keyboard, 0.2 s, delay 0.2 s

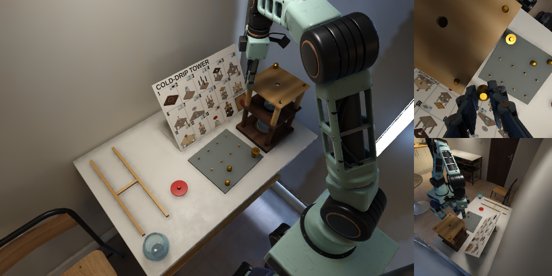R 152 604 706, 0 100 0, 1 0 -100, 18. Base. Camera 914, 1 80 60, 100 -1 0

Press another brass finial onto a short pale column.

> d10 f1 w12 x9
